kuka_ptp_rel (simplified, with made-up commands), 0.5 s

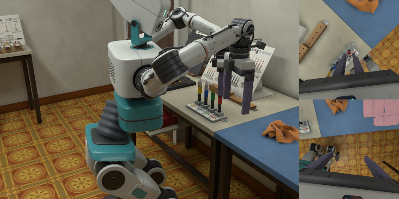R joints 13 118 12 111 126 -102 25, 306 -405 242, 0 0 -100, 0 -100 0, 128. L joints 121 3 -108 83 -57 80 48, 425 -41 132, 0 0 -100, -42 -91 0, 26. Torso joints 194. Base. Camera -241 -1393 718, 22 90 -39, 97 -24 -2

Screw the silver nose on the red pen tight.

R: PTP_REL {A1 0.02, A2 -0.07, A3 -0.07, A4 0.07, A5 -0.07, A6 0.05, A7 0.02}
L: PTP_REL {A1 6.96, A2 -3.10, A3 -9.16, A4 -0.17, A5 10.10, A6 -6.16, A7 53.05}
